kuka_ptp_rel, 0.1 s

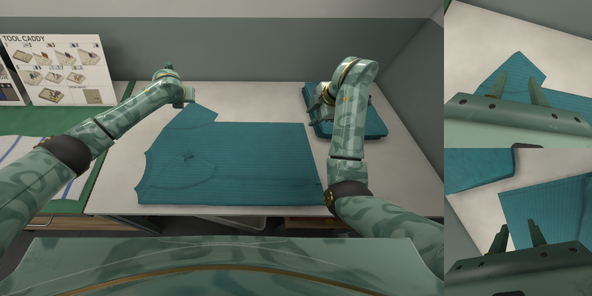R joints 33 7 6 93 133 137 32, 530 -313 974, 26 0 -97, -97 0 -26, 40. L joints 54 20 -59 73 45 -76 69, 643 150 949, 61 0 -79, 0 -100 0, 45. Torso joints 422. Base. Head 0 58. Camera 109 -1 1445, 53 0 -85, 0 -100 0

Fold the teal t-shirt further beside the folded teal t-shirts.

R: PTP_REL {A1 -0.06, A2 0.05, A3 0.03, A4 0.11, A5 0.03, A6 0.06, A7 -0.05}
L: PTP_REL {A1 -0.02, A2 0.01, A3 0.00, A4 0.15, A5 -0.02, A6 -0.13, A7 0.11}
SET_base({forward 8.4, left -2.9, turn_left 0.07})
